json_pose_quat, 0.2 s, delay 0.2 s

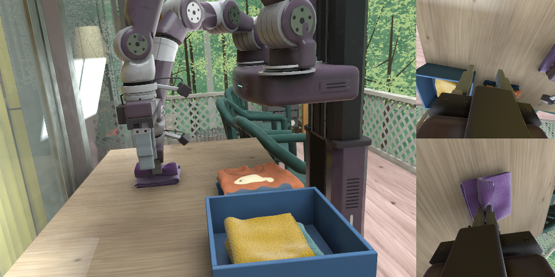R 408 17 49, 6 -48 -88, -1 -88 48, 8. L 389 309 175, 0 -1 -100, 0 -100 1, 52. Base. Camera 300 941 373, -6 -96 -26, -99 8 -8
{"right": {"position": [0.408, 0.017, 0.049], "rotation": [0.246, 0.969, 0.002, 0.030], "gripper": 0.008}, "left": {"position": [0.389, 0.309, 0.175], "rotation": [0.003, 1.000, 0.000, 0.000], "gripper": 0.052}, "base": [0.000, 0.000, 0.000]}

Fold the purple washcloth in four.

{"right": {"position": [0.408, 0.019, 0.046], "rotation": [0.242, 0.970, 0.001, 0.032], "gripper": 0.004}}
